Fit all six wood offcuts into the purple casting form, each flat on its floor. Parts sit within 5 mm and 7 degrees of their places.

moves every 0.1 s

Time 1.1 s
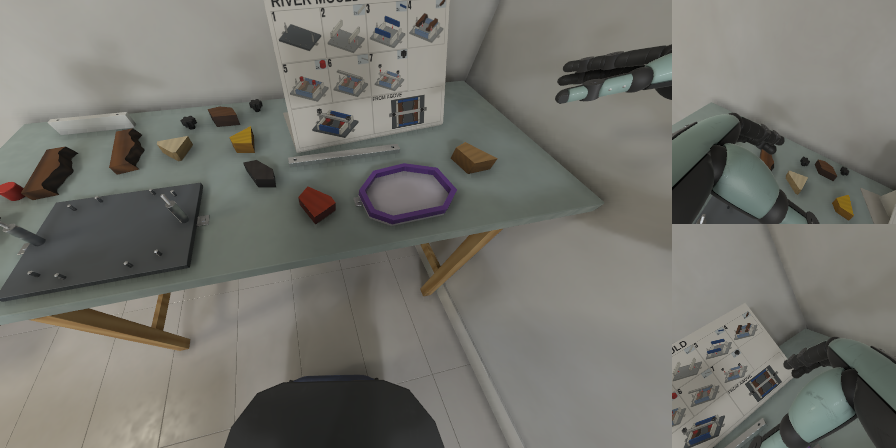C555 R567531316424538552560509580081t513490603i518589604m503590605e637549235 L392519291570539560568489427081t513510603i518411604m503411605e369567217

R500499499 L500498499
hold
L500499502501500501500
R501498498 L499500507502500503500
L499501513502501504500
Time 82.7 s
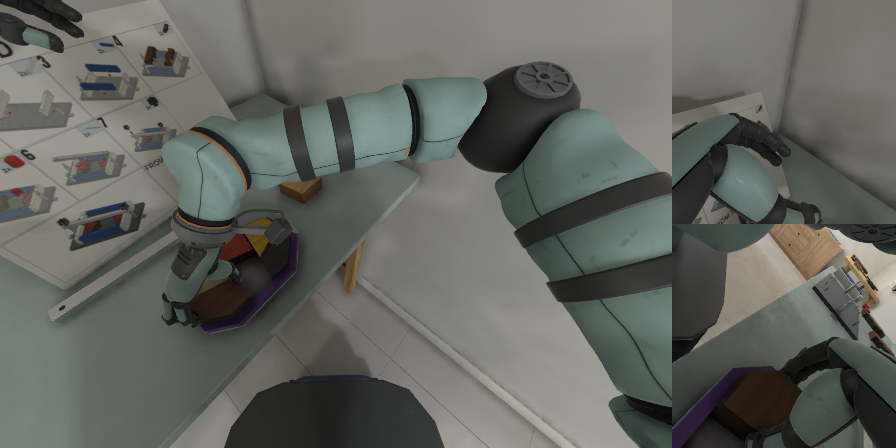C555 R460586274500600500438500421056t512505605i517573606m504574605e544532298 L440519314576557529536500407055t513494605i517427605m503427605e373524226

Rt500499500i500501500m500501500 Lt500517499i500486500m500483500
Rt500498500i500502500m500502500
Rt500498500i500502500m500503500 Li500494499
Rt500496500i500505500m500504500
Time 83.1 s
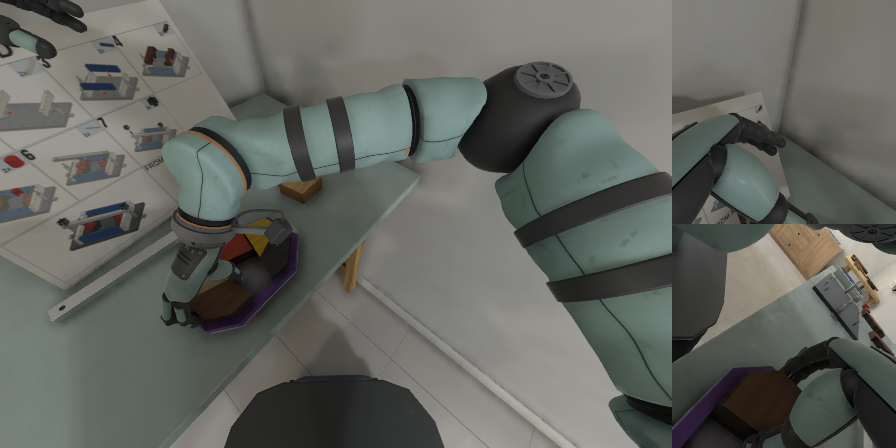C555 R460586274500600500438500422060t512503605i518575606m504576605e544532298 L440519314576557529536500407081t513509604i517414605m503412605e373524226

hold
hold
hold
R501497499
R502490499
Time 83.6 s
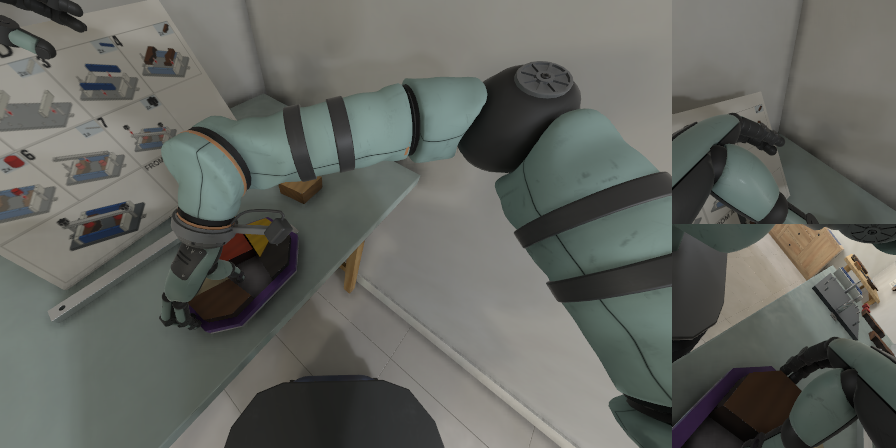C555 R460585274500600500438500421067t512500605i518579606m504579605e544532298 L440519314576557529536500407081t513509604i517413605m503412605e373524226

R504483500500499500500
R515482503498493497500
R529484508496487494500
R541485512495482491500
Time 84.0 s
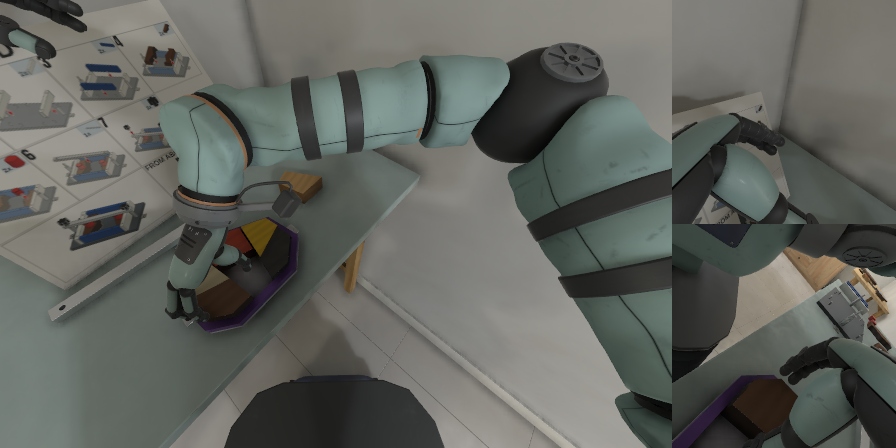C555 R467579276504600498446501416067t512499605i518579606m504579605e548528298 L440519314576557530536500407081t513509604i517413605m503412605e373524226

R549486514495479489500
R552486515495478488500
R553487514496478487500
R553488514497478487500 L502500501499497503500
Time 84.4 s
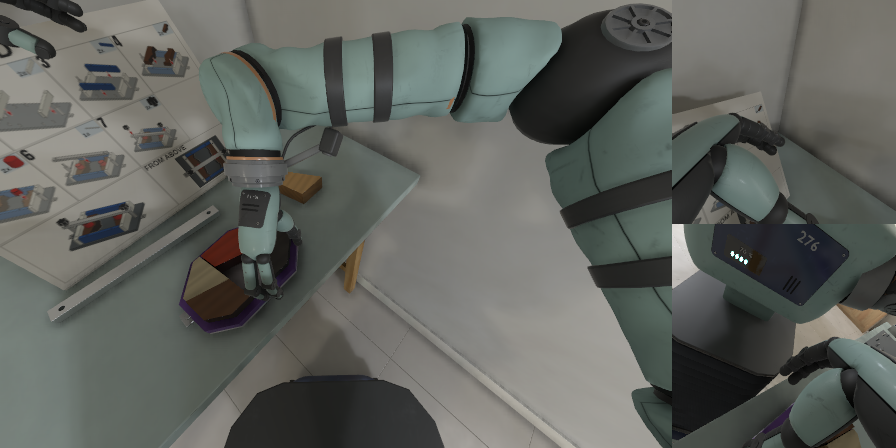C555 R489573283522597495476501403067t512499605i518579606m504579605e553522297 L440519314576557529536500407081t513509604i517413605m503412605e373524225

R554489514498478486500 L504503506498495506500
R555489514500478486500 L509509515496492509500
R555489514501478486500 L513515524494490512500
R555490514501478486500 L518522531493488514500
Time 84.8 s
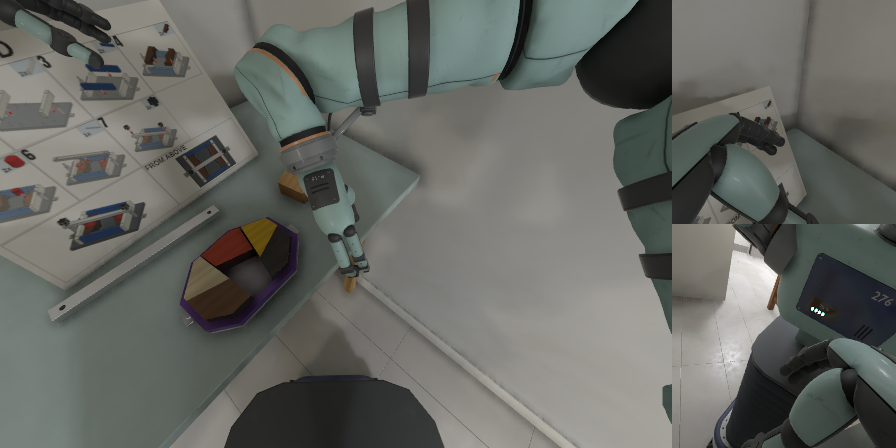C555 R510569289538592503505501400067t512499605i518579606m504579605e559512294 L442523320567566533545499411081t513509604i517413605m503412605e376517234

R554490514502477487500 L522529534491486515500
R554490513504477487500 L527533532490485515500e539466553
R555490513505477487500 L530535528490485515500
R555491512506477487500 L533536521489485515500
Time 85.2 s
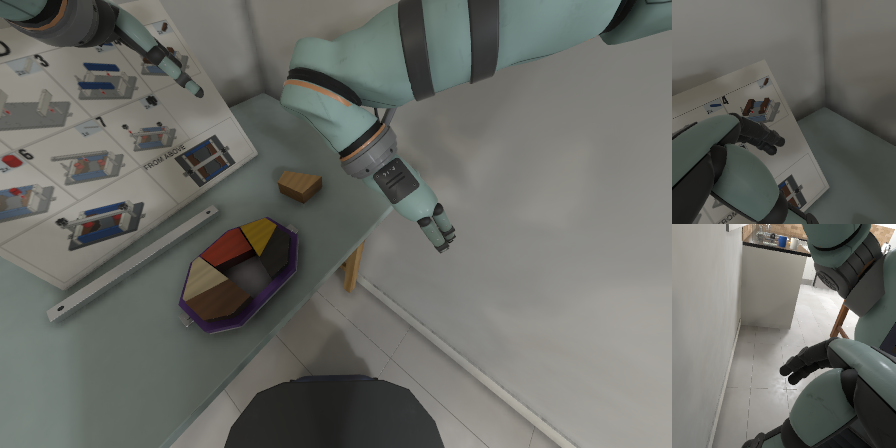C555 R537564297552582525543501409067t512499605i518579606m504579605e564499285 L453539335540586532564499423081t513509604i517413605m503412605e392502256

R554491511508477487500 L535537515488485514500
R553491511509476488500 L537538508487486513500
R550492511509476489500 L538539501487486512500
R541494508509478491500 L539539495487486510500
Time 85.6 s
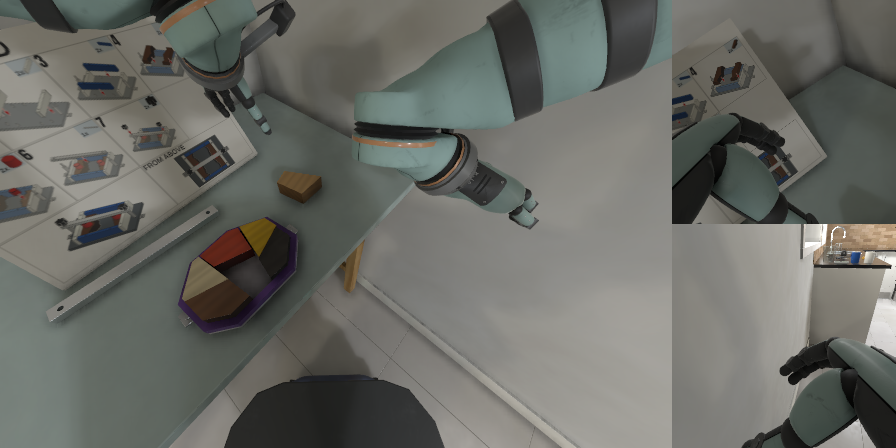C555 R560561304551568553571501430067t512499605i518579606m504579605e573489276 L468558339515597520580500440081t513509604i517413605m503412605e420497276

R530495505508481492500e522496490 L537538491487487509500
R518496503507486494500 L530533489488489508500
R508498501505491497500 L523527489490491506500
R502499499502495498500 L513520492493494503500
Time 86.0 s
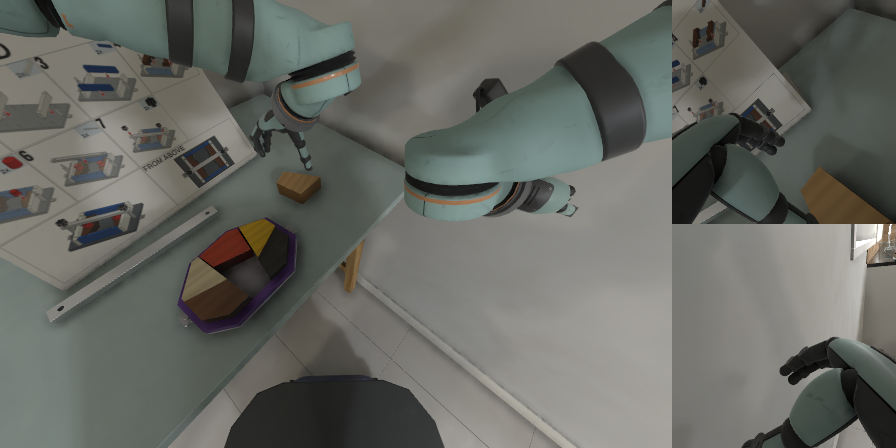C555 R568560306542558570585501448067t512499605i518579606m504579605e580488272 L481574335500600503589501455081t513509604i517413605m503412605e442502286

L504514496
L500507498
hold
L500498499500500500500
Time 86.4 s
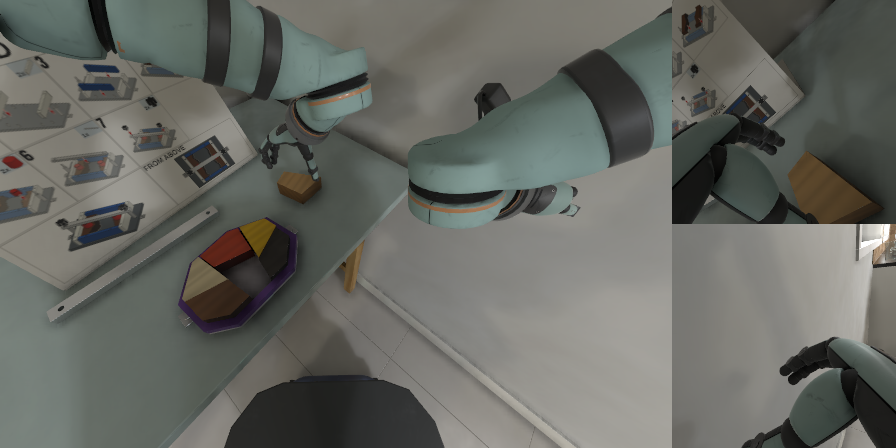C555 R569560306542558570586500449067t512499605i518579606m504579605e580488272 L482578334500600500590500457081t513509604i517413605m503412605e445505287

R500498499
hold
hold
hold
R498498499
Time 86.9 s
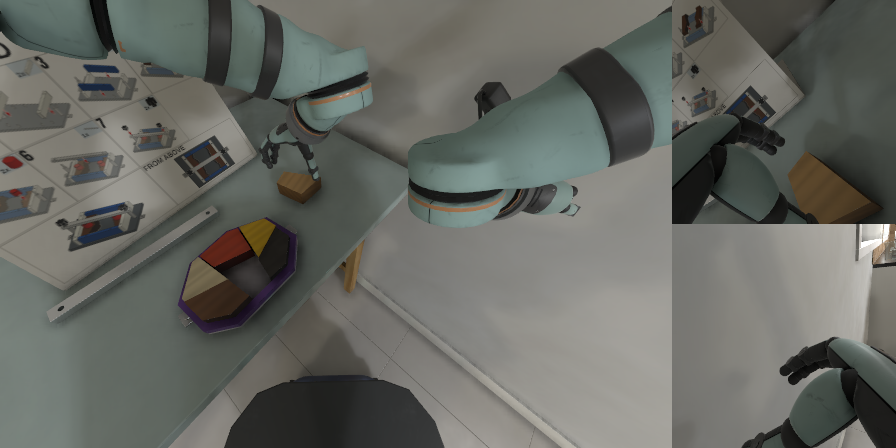C555 R569560306542558570586500449067t512499605i518579606m504579605e580488272 L482578334500600500590500457081t513509604i517413605m503412605e445505287

hold
hold
hold
L499501499t500499500m500501500
L499504498
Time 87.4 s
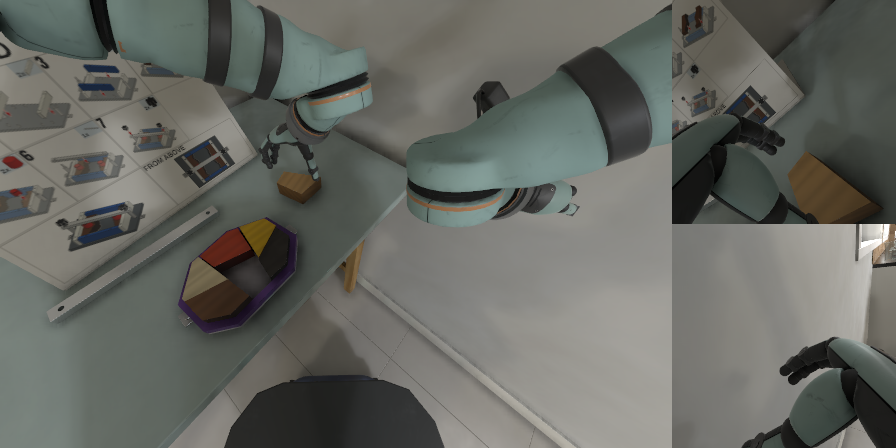C555 R568560306542558570586500449067t512499605i518579606m504579605e580488272 L482578334500600500590500457081t513509604i517413605m503412605e445505288

L499508498
L499511499
L499512499
L499511498
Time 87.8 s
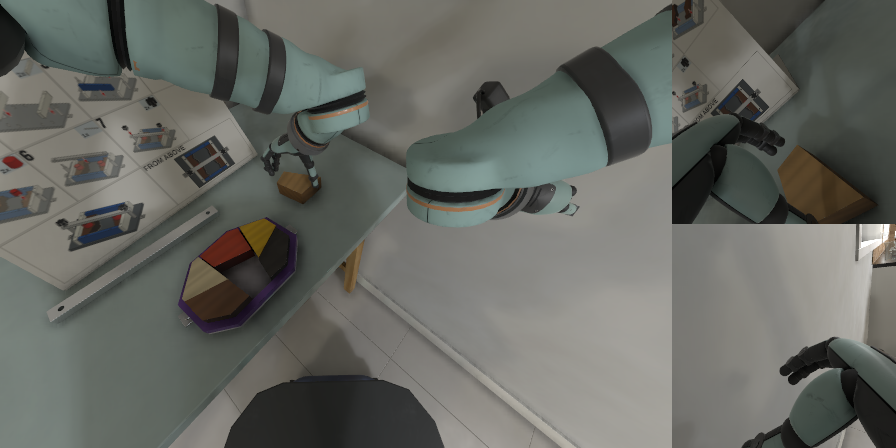C555 R568560306542558570586500449067t512499605i518579606m504579605e580488272 L482583334500600500590500457081t513508604i517413605m503413605e445508289

L499508498
L499505499
hold
L500499499
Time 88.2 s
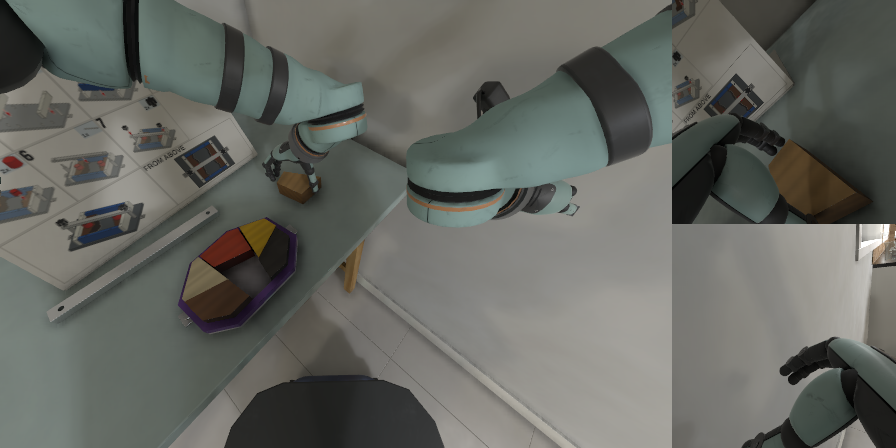C555 R568560306542558570586500449067t512499605i518579606m504579605e580488272 L482586334500600500590500457081t513508604i517413605m503413605e445510290

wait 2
Lt500494501i500505501m500503500
Lt500492501i500511501m500508500
Lt500492501i500513501m500512500
Lt500494500i500504500m500510500
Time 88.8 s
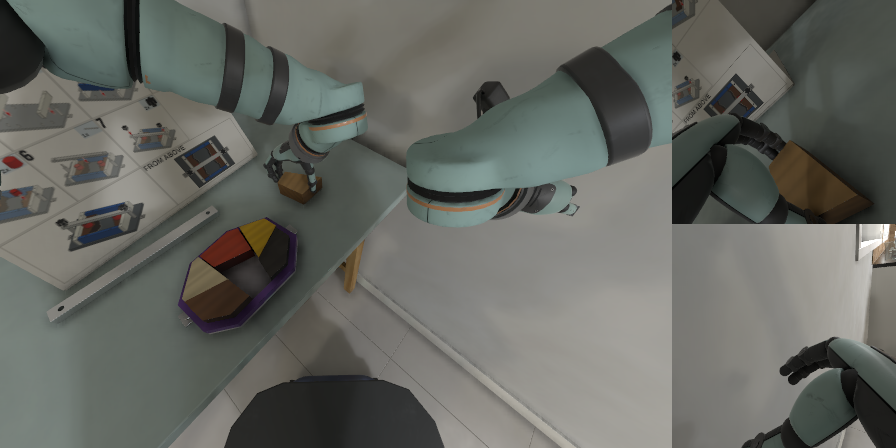C555 R568560306542558570586500449067t512499605i518579606m504579605e580488272 L482586334500600500590500457067t513502604i517422606m503422605e445510290

Lt500499500i500496500m500505500
Lt500496501i500501500m500499500
Lt500489501i500507500m500502500
Lt500482501i500513501m500505500
L499497499t501481500i500512500m500507499
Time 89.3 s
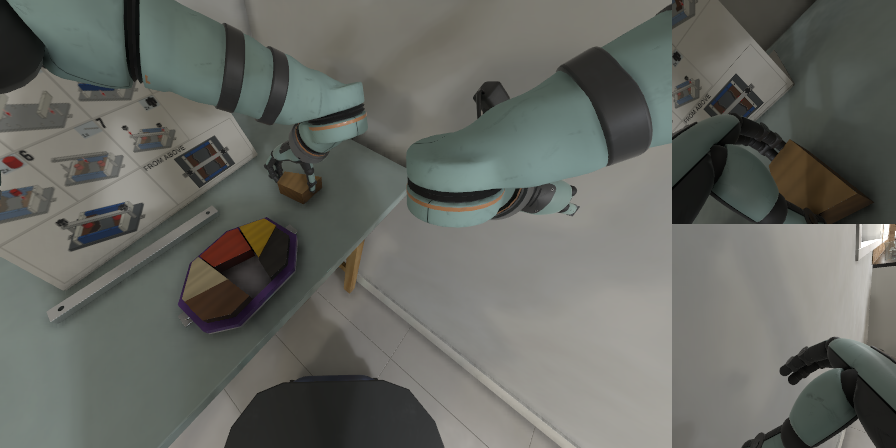C555 R568560306542558570586500449067t512499605i518579606m504579605e580488272 L482586334500600500590500457064t513500605i518422605m503423605e445510290

L499490499i500513500
L499482498500499499500
L499477494500492499500
L497474489500484500500
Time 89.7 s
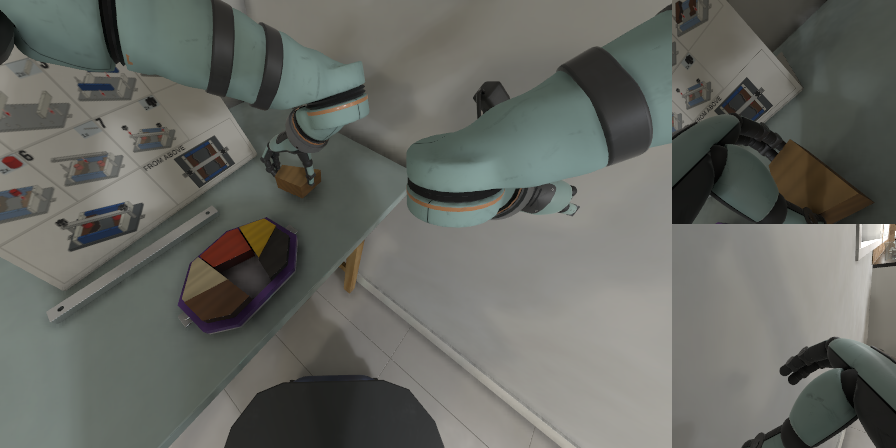C555 R568560306542558570586500449067t512499605i518579606m504579605e580488272 L482580333500600500592500462063t513499605i518423605m503424605e445506288

L496476484500475500500
R499499499 L495480480500468500500
L494485479500466500500
L493488478500465500500
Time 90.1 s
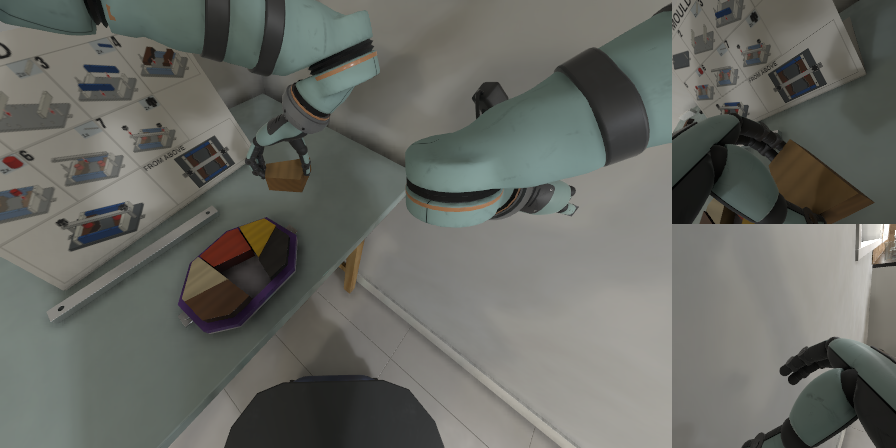C555 R568560306542558570586500449067t512499605i518579606m504579605e579488272 L480571326501600501600499505063t513499605i518423605m503424605e447502286

L493490477499465500500
L493492476499465500500
L493494476500465500500
L493496475500465500500
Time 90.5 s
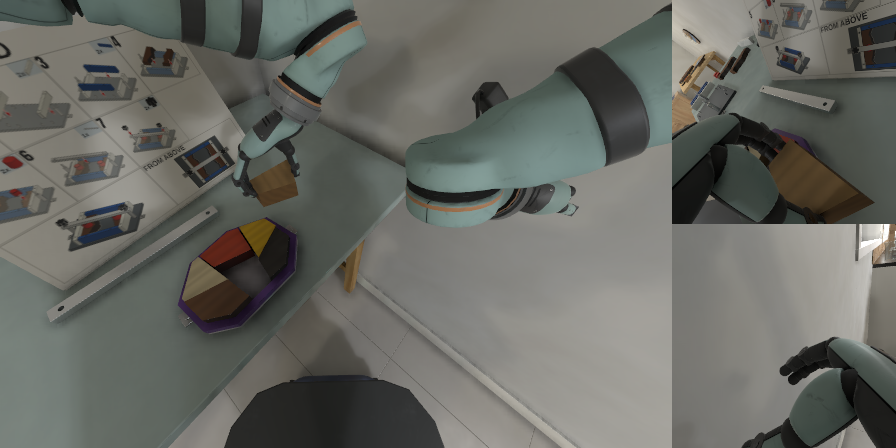C555 R568560306542558570586500449067t512499605i518579606m504579605e579488272 L477568316500600501583499555063t513499605i518423605m503424605e442502286

L493497475499465500500
L493497476499465500500
L493498476499464500500
L493500476499464500500
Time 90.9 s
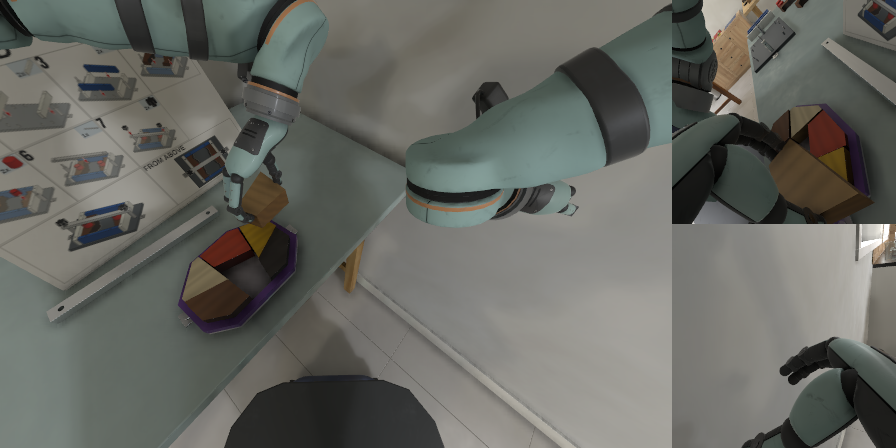C555 R568560306542558570586500449067t512499605i518579606m504579605e580488272 L474567305500600501543499590063t513499605i518423605m503424605e428507287

L493501476499465499500
L493501476500465499500
L493502476500464500500
L494503477499464500500
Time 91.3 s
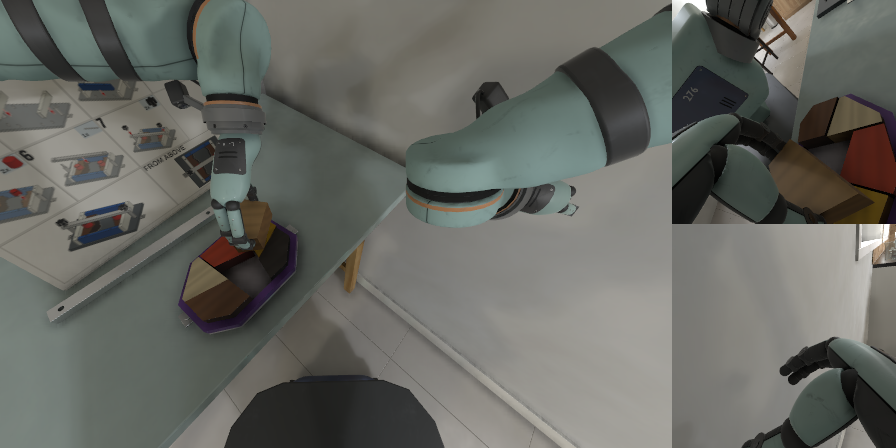C555 R568560306542558570586500449067t512499605i518579606m504579605e580488272 L472568296500600501491499600063t513499605i518423605m503424605e411514283

L495504478499465499500
L495506479499466499500
L496507483499469499500
L497507488499475499500
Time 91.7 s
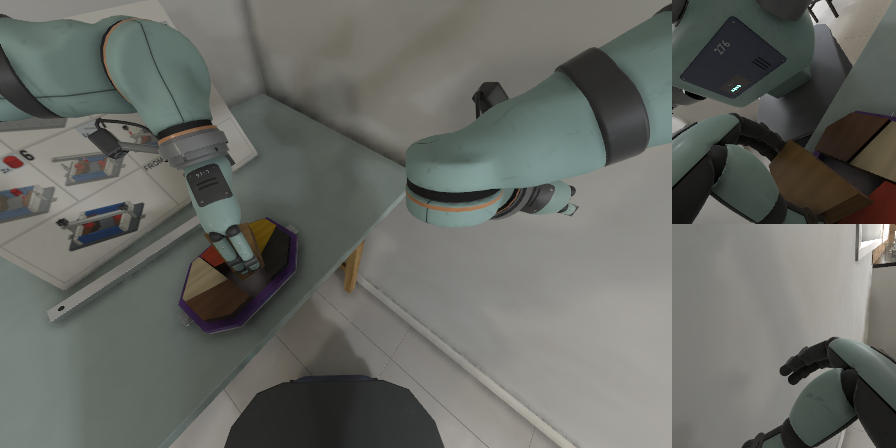C555 R568560306542558570586500449067t512499605i518579606m504579605e580488272 L470571287500600500444500583063t513499605i518423605m503424605e396518274

L499508492500485500500
L500509495500493500500
L500505498
hold
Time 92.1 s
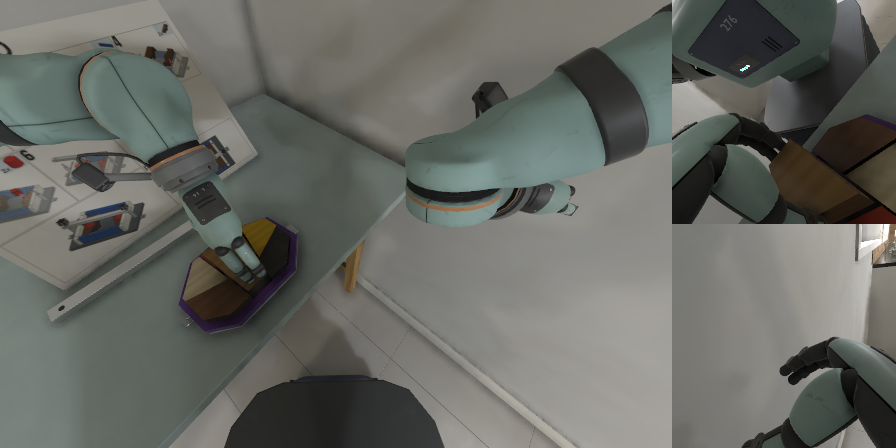C555 R568560306542558570586500449067t512499605i518579606m504579605e580488272 L469575285500600500432500573063t513499605i518423605m503424605e392520271

hold
hold
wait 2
L502499499
hold
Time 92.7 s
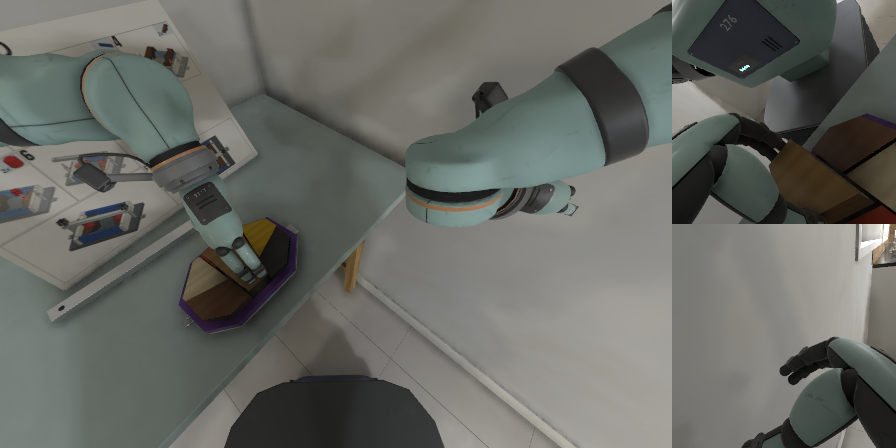C555 R568560306542558570586500449067t512499605i518579606m504579605e580488272 L469575285501600500432500573063t513499605i518423605m503424605e392520271

hold
hold
L501500498500500501500
L501501497
L501502498
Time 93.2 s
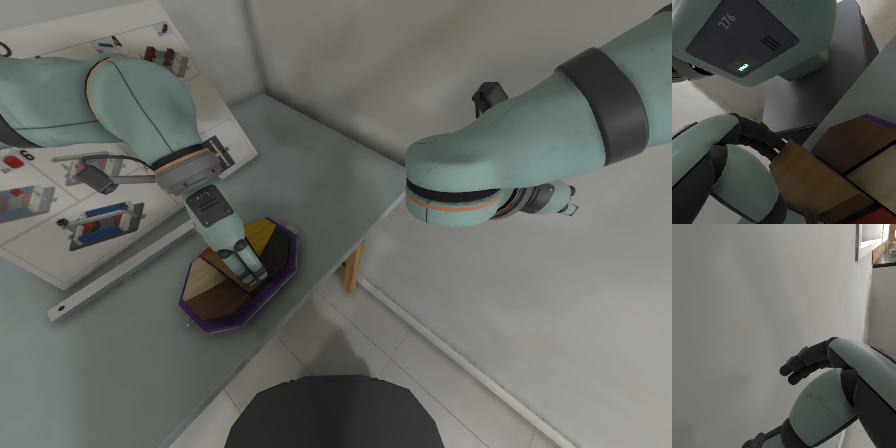C555 R568560306542558570586500449067t512499605i518579606m504579605e580488272 L469576285500600500432500573063t513499605i518423605m503424605e392520272

L501502499
hold
hold
hold
L500498499499500501500
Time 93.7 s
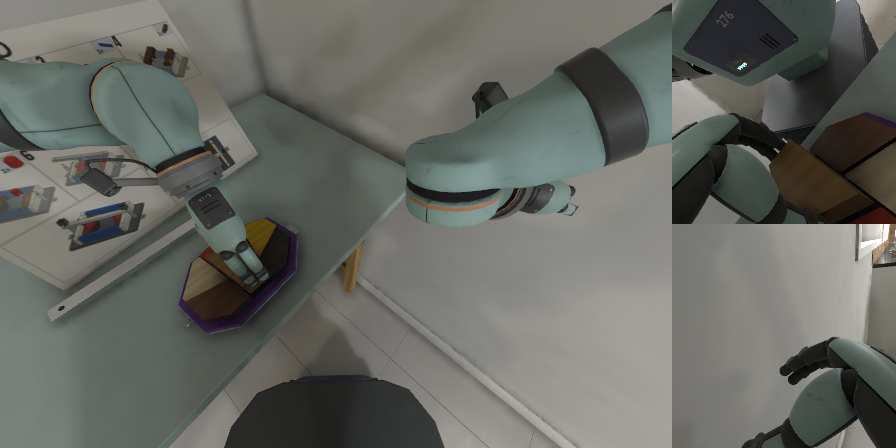C555 R568560306542558570586500449067t512499605i518579606m504579605e580488272 L470576285500600500432500573063t513499605i518423605m503424605e392521272

hold
L500501499
L500504499
L500505499
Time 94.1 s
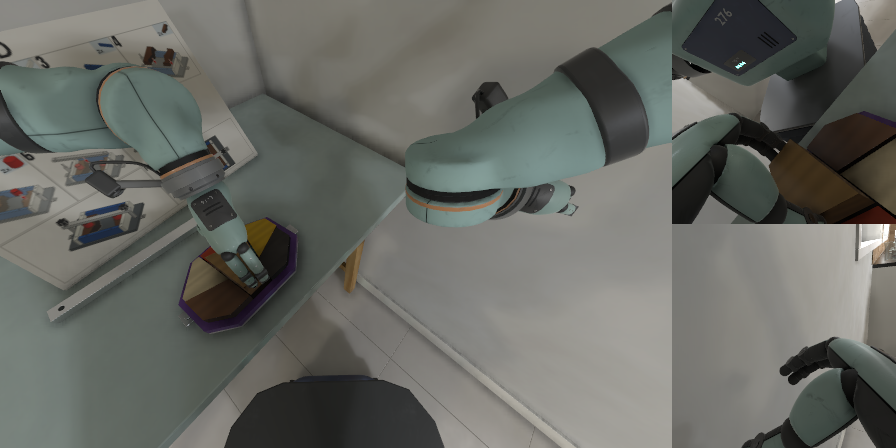C555 R568560306542558570586500449067t512499605i518579606m504579605e580488272 L469578285499600499432500573063t513499605i518423605m503424605e393521272

L501505499
L501505499
L500505499
L500504499
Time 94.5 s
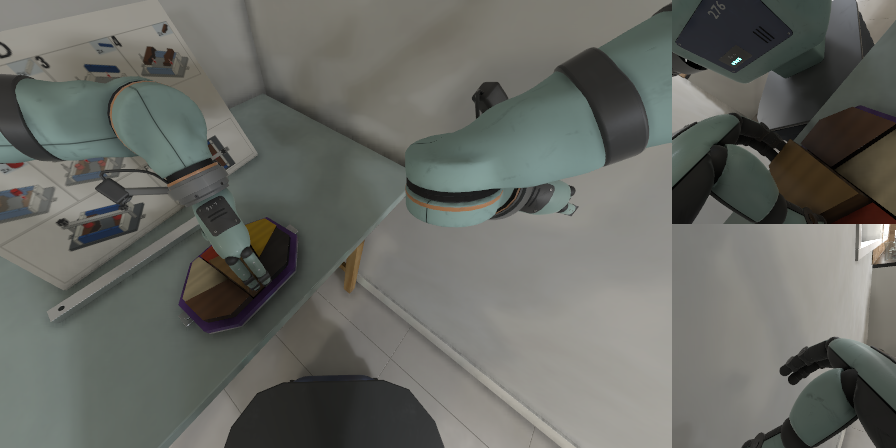C555 R568560306542558570586500449067t512499605i518579606m504579605e580488272 L469581285499600499432500573063t513499605i518423605m503424605e393522273

L501504499
L501506499
L500506499
L500503499
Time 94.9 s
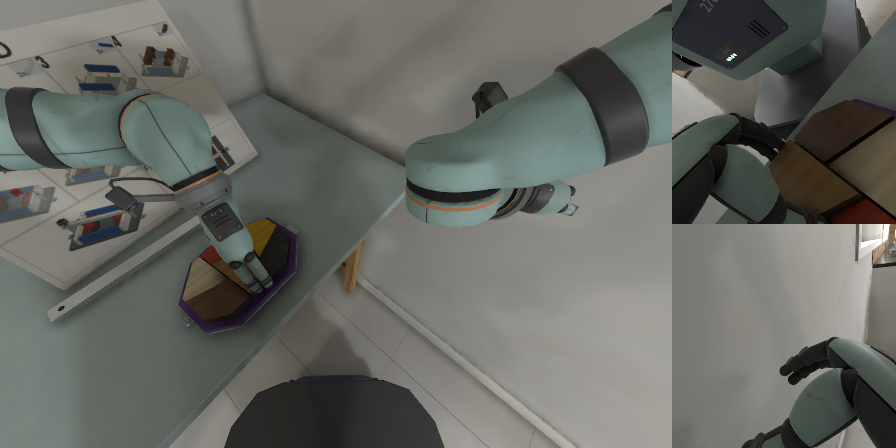C555 R568560306542558570586500449067t512499605i518579606m504579605e580488272 L469584285499600499432500573063t513499605i518423605m503424605e393524274

hold
hold
Lt500487500i499509500m501504500
Lt500496500i500503500m500501500
Lt500501500i500499500m500499500
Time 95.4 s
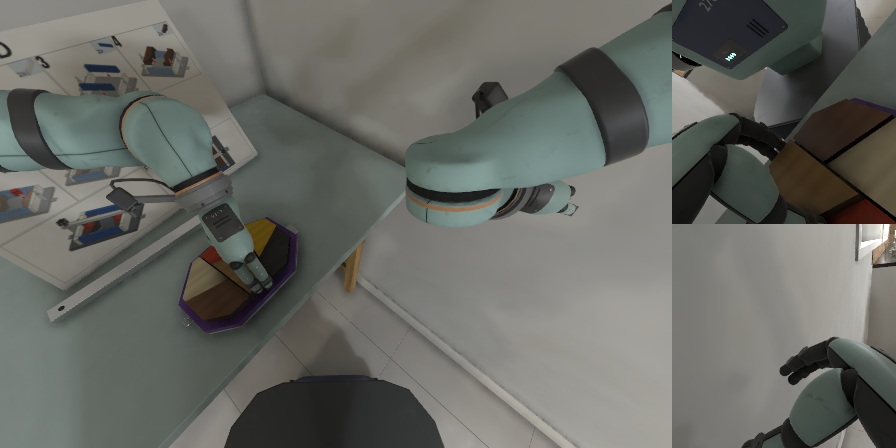C555 R568560306542558570586500449067t512499605i518579606m504579605e580488272 L469584285499600499432500573065t513501604i518422605m504424605e393524274

Lt500501500i500498500m500499500
Lt500501500i500498500m500498500
Lt500502500i500498500m500497500
Lt500505500i500494500m500493500
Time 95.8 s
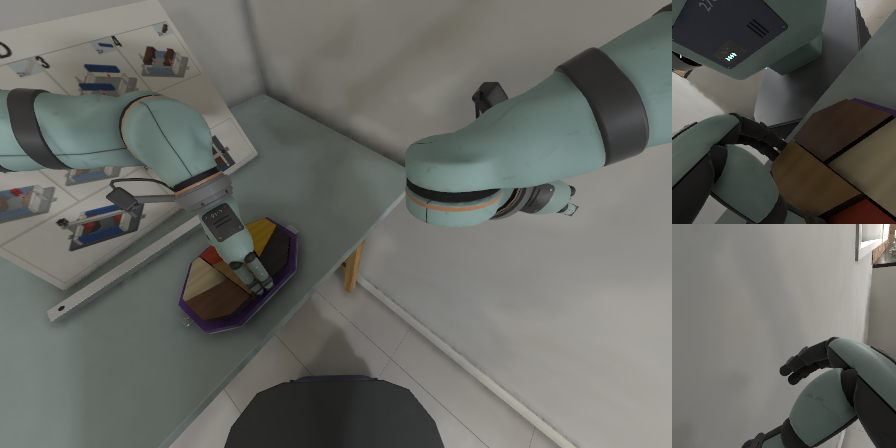C555 R568560306542558570586500449067t512499605i518579606m504579605e580488272 L469584285499600499432500573070t513503604i518420605m503421605e393524274

Lt500507499i500495500m500491500
Lt500504500i500495500
hold
hold
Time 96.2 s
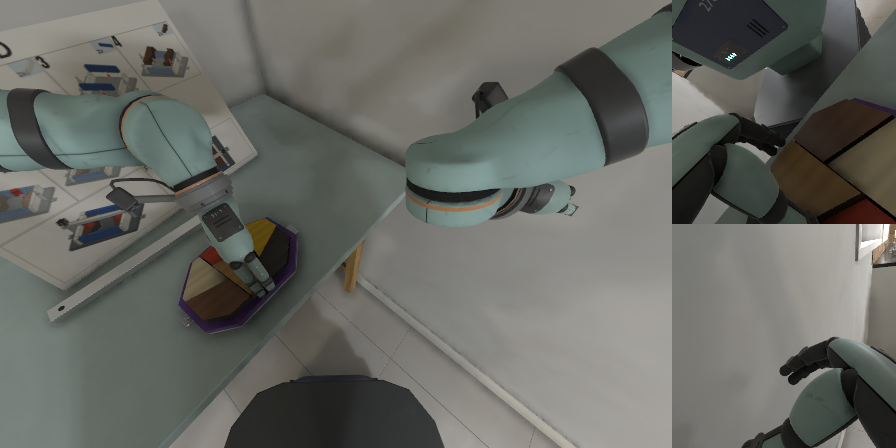C555 R568560306542558570586500449067t512499605i518579606m504579605e580488272 L469584285499600499432500573081t513508604i518413605m503413605e393524274

hold
L501497499
L500490499
L499480497
L497468490
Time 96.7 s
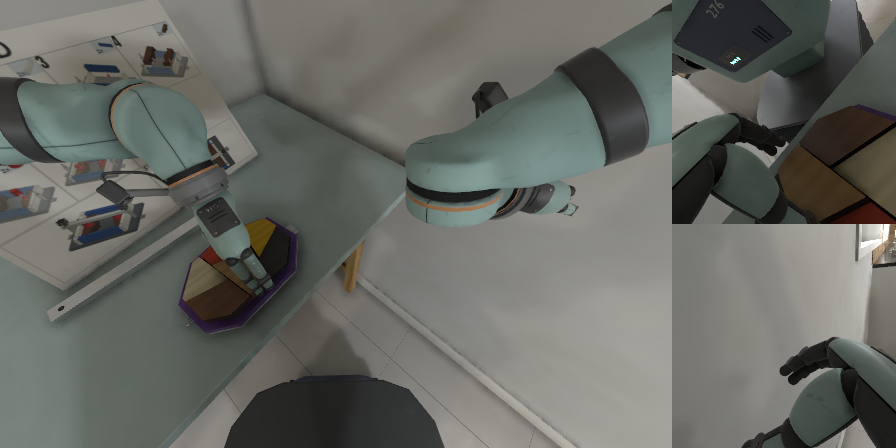C555 R568560306542558570586500449067t512499605i518579606m504579605e580488272 L469580285499600499432500573081t513508604i518413605m503413605e392522272

L493459482
L491458477e489483477
L491461477
L493471482
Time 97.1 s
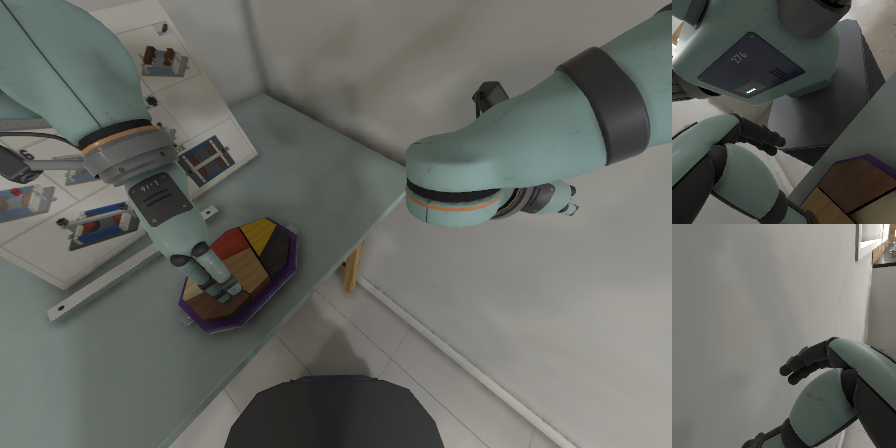C555 R568560306542558570586500449067t512499605i518579606m504579605e580488272 L466564278499600500432500573081t513508604i518413605m503413605e388515263

L495482488
L498491493
hold
hold
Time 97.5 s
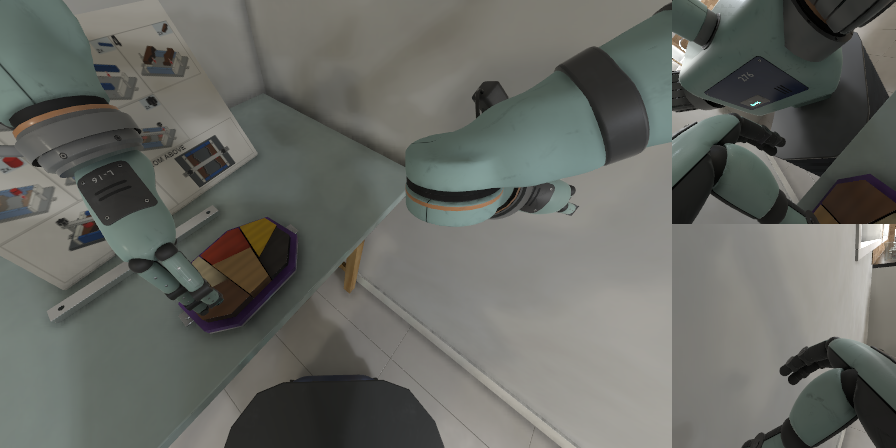C555 R568560306542558570586500449067t512499605i518579606m504579605e580488272 L464558273499600499432500573081t513508604i518413605m503413605e387514260

L500499499
hold
hold
hold
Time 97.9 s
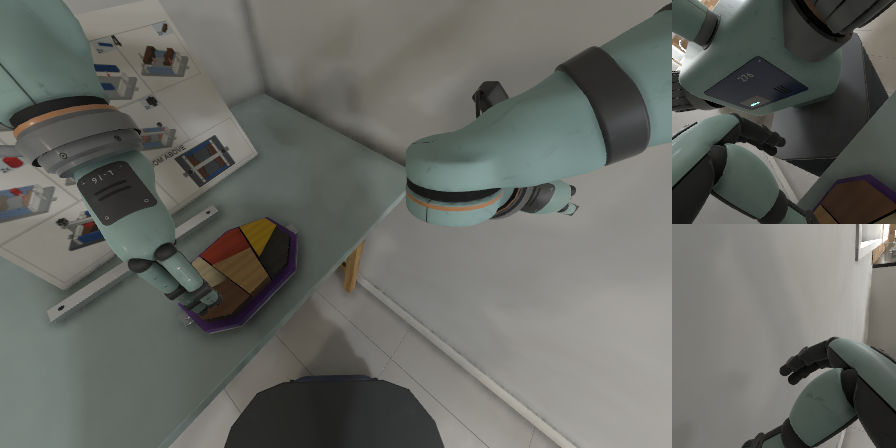C555 R568560306542558570586500449067t512499605i518579606m504579605e580488272 L464558273499600499432500573081t513508604i518413605m503413605e386514260

hold
hold
hold
hold
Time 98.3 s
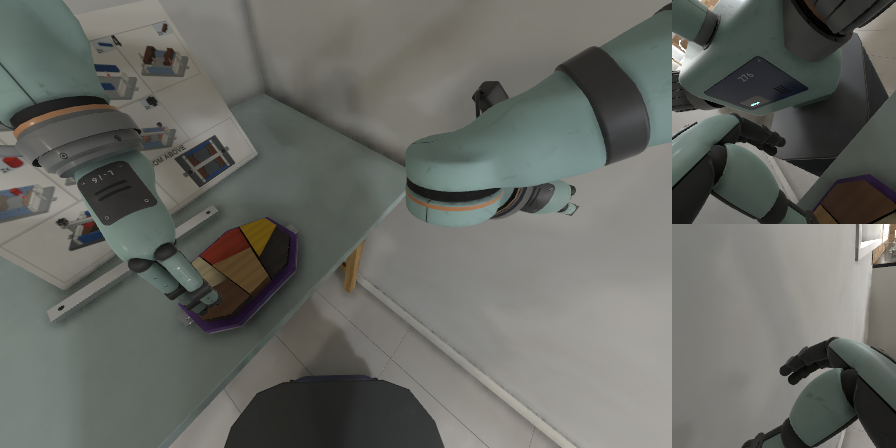C555 R568560306542558570586500449067t512499605i518579606m504579605e580488272 L464558273499600499432500573081t513508604i518413605m503413605e386514260

done
